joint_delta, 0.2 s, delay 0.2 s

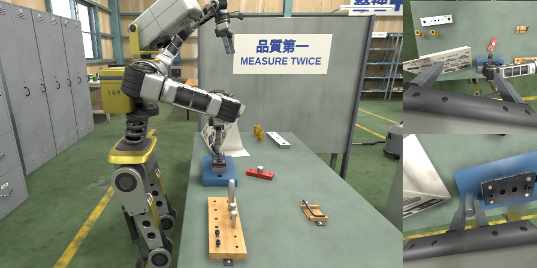R joints 72 -1 -91 92 -107 90 95, 334 91 116, -1 0 -100, -3 -100 0, 19. L joints 153 47 -113 99 -54 94 32, 395 210 520, 28 -9 -96, -30 -96 0, 110. Torso joints 471. Base. Camera 232 -1042 509, 2 95 -30, 100 -2 0

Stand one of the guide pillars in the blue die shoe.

R500499500501500500502513 B500500500
